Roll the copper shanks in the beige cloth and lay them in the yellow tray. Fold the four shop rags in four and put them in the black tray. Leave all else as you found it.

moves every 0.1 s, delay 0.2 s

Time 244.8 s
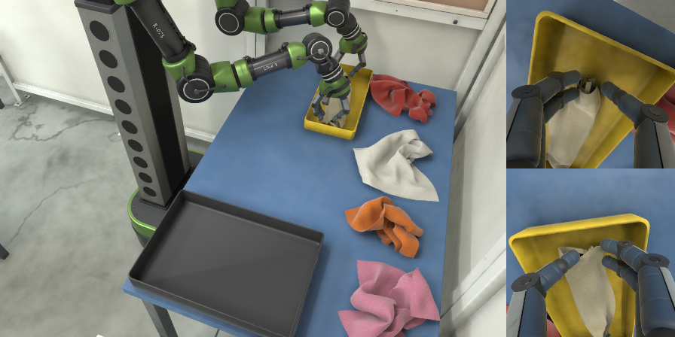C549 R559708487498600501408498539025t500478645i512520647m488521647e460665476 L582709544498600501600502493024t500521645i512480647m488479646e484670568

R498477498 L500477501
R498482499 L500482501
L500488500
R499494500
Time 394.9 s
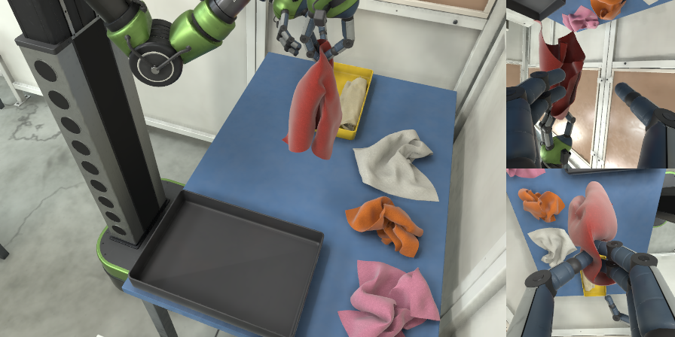C549 R536612423501600500406501533000t500495642i512508645m488507644e453612425 L535634468538541417591500542060t500539645i512462647m488462646e416617536

R498499500 L482509491500496500500t500497500i500503500m500503500
L477511488500495499500t500494499i500505499m500504499
L473513486500495499500t500500501i500501500m500501500
L472514484500495499500t500501500
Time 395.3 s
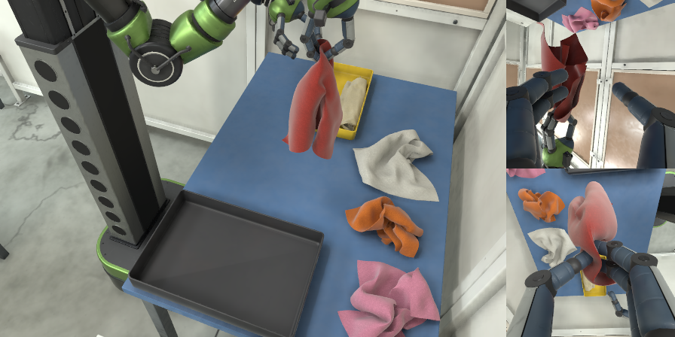C549 R536612423501600500406501533000t500495642i512508645m488507644e453612425 L532636466540541418590501544053t500535645i512465647m488465646e415616539

L472514484500494500500
L474514484500494500500t500501500
L476513484500494499500
L478513482499494499500
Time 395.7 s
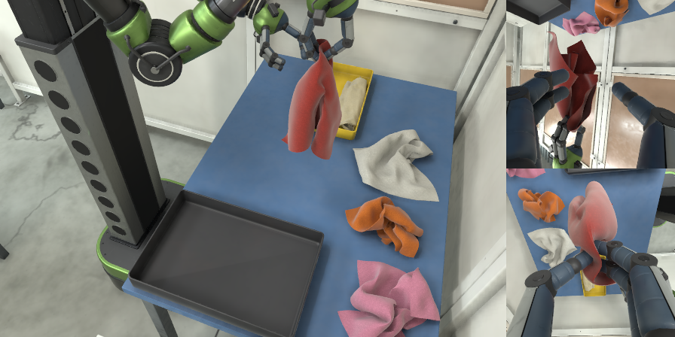C549 R535612423501600500406501533000t500495642i512508645m488507644e453612425 L523641461545542421587500550052t500535645i512466647m488466646e415614550

L480514481498495498500
L483515480497496498500
L486516479496498497500
L488517477494500496500
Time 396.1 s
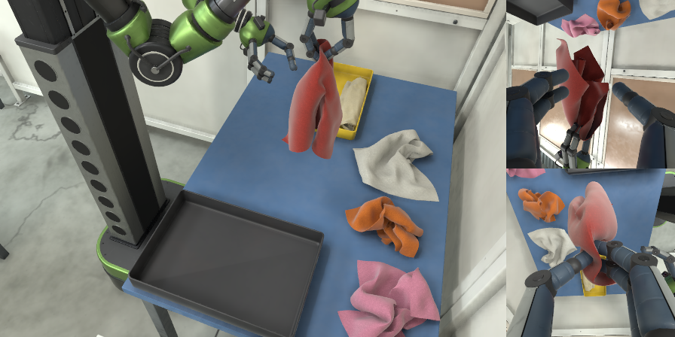C549 R536612423501600500406501533000t500495642i512508645m488507644e453612425 L516645456550540424583500555052t500535646i512466647m488466646e424614559

L491518476492502495500
L494519475492503495500
L496519474492503494500
L498519473491503494500
